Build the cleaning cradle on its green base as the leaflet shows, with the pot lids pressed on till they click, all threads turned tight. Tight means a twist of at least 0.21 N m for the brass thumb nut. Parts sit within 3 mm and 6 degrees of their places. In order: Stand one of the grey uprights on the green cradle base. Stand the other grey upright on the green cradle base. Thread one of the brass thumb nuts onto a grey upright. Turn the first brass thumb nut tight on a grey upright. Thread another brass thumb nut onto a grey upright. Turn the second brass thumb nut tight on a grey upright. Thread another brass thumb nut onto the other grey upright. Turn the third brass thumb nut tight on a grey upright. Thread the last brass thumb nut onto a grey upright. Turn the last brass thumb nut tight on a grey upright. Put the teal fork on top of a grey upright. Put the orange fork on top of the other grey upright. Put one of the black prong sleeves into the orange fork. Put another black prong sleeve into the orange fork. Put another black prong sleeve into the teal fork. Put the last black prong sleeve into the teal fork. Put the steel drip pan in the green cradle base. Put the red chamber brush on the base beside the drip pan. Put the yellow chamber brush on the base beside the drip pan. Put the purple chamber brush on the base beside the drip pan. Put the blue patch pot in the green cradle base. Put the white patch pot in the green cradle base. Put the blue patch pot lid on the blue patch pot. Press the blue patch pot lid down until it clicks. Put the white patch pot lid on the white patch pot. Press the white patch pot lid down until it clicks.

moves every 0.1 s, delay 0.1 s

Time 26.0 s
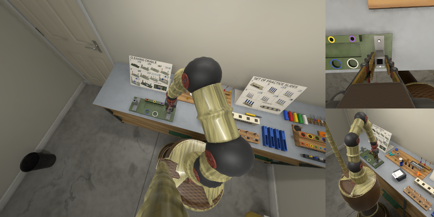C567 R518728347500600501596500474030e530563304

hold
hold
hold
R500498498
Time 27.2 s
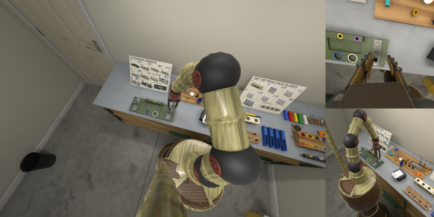C567 R524713353500600501600500497046e536555299

R540495532499459499500
R540501532500458499500
R539505531501458500500
R540508530501458500500
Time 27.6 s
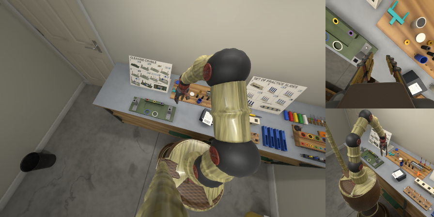C567 R542712367499600499581501558043e546558306

R540508531501459499500
R540510531501459499500
R539515530502460500500
R536520528501462500500
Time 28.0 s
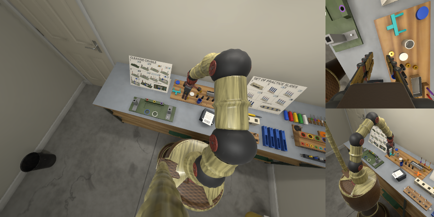C567 R556716379499600499543501590043e553564312

R528526521501471499500
R517529513501481499500
R508526504502490499500
R502517500
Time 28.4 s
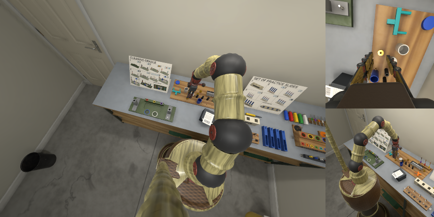C567 R566728387500600499506501600043e559577321

R500508498
hold
hold
hold
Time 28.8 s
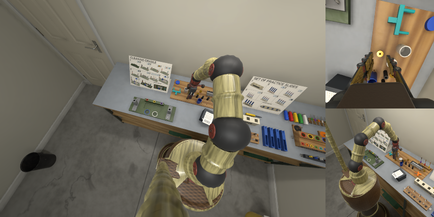C567 R566731387500600500506500600043e559578323

R500511500
R499522500500500500474
R499529499
R500524500
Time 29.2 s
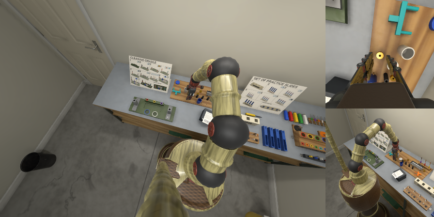C567 R566738387500600500506500600043e559584326

R501515498
R501505498
hold
hold
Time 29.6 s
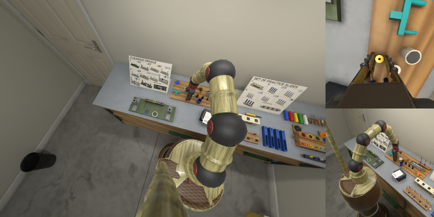C567 R566743387500600500506500600027e560587327

hold
hold
hold
hold
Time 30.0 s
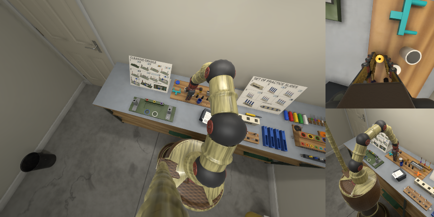C567 R566743387500600500506500600025e560587327

hold
hold
hold
R500498498
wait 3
R499480497500498500500
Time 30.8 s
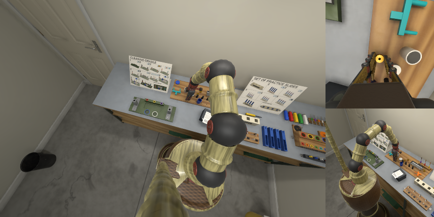C567 R566743387500600500506500600025e559587327

R495463493500495500500
R485451484500485500500
R474454470499475500500
R466460463500467500500
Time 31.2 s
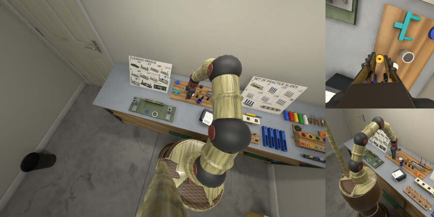C567 R560727381501600501486499599025e555573318

R461468458499462500500
R459476456499459500500
R458479456499458501500
R458482454499458501500
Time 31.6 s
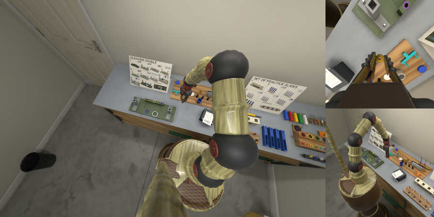C567 R543716364501600501436500577025e546559306

R458482454499457501500
R457485453499457500500
R457490454499457500500
R460502457499460500500
